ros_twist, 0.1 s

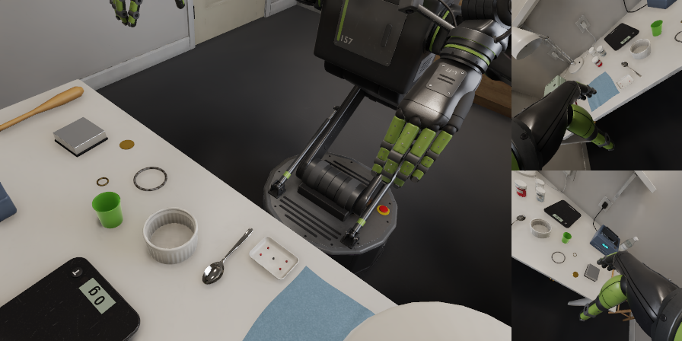R 542 -232 268, 0 0 -100, 100 0 0, 96, tips 15 -12 123, 21 106 124, 4 106 125, -13 107 122, -28 104 102. L 501 267 207, 0 0 -100, -100 0 0, 96, tips 15 12 123, 21 -106 124, 4 -106 125, -13 -107 122, -28 -104 102. Camera 972 359 565, -57 -43 -70, -65 76 7

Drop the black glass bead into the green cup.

right_twist: {linear: {x: 0.000, y: 0.003, z: -0.078}, angular: {x: 0.00, y: 0.00, z: 0.00}}
right_gripper: {position: 0.096}
right_thumb: {thumb_x: 0.000, thumb_y: 0.000, thumb_z: 0.000}
right_index: {index_x: 0.000, index_y: 0.000, index_z: 0.000}
right_middle: {middle_x: 0.000, middle_y: 0.000, middle_z: 0.000}
right_ring: {ring_x: 0.000, ring_y: 0.000, ring_z: 0.000}
right_little: {little_x: 0.000, little_y: 0.000, little_z: 0.000}
left_twist: {linear: {x: 0.000, y: -0.003, z: -0.077}, angular: {x: 0.00, y: 0.00, z: 0.00}}
left_gripper: {position: 0.096}
left_thumb: {thumb_x: 0.000, thumb_y: 0.000, thumb_z: 0.000}
left_index: {index_x: 0.000, index_y: 0.000, index_z: 0.000}
left_middle: {middle_x: 0.000, middle_y: 0.000, middle_z: 0.000}
left_ring: {ring_x: 0.000, ring_y: 0.000, ring_z: 0.000}
left_little: {little_x: 0.000, little_y: 0.000, little_z: 0.000}
